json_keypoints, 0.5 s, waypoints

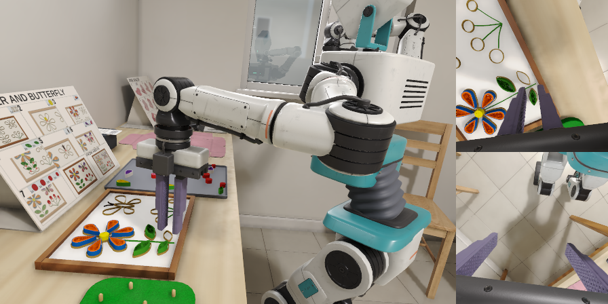R 312 -203 274, 0 0 -100, 0 100 0, 128. L 132 583 55, 0 0 -100, -86 -52 0, 22. Base. Camera -318 856 370, 71 -65 -28, -65 -75 9
{"right": {"points": [311.7, -202.8, 393.8, 311.8, -276.7, 273.7, 311.8, -128.7, 273.9]}, "left": {"points": [132.2, 582.5, 175.0, 114.3, 572.0, 55.0, 150.0, 593.5, 55.0]}, "base": [0.0, 0.0, 0.000]}

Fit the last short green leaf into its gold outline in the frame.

{"right": {"points": [311.8, -203.0, 393.4, 311.9, -276.8, 273.3, 311.9, -128.8, 273.5]}, "left": {"points": [224.2, 423.6, 189.4, 207.1, 412.0, 69.3, 241.8, 435.1, 69.4]}}
